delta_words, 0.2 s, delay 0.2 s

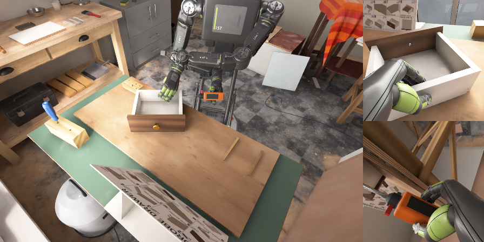R 181 711 827, -19 -48 -86, 2 87 -49, 36, tips 14 22 124, 24 72 126, 6 72 125, -10 43 56, -22 42 51. L -102 695 824, -54 84 -5, 0 6 100, 8, tips 15 -37 123, 20 -61 126, 3 -60 126, -12 -82 123, -30 -88 110. Base. Camera 1594, 1 74 67, 100 -1 0

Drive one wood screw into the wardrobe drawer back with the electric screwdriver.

R left 2 up 1 away 1 tipaway 0 close 15t505543481i497478494m499477490r500500500l501500500 L right 4 up 1 near 1 tipaway 0 close 8t505459475i500526488m501514494r500500500l500500500 B500500500
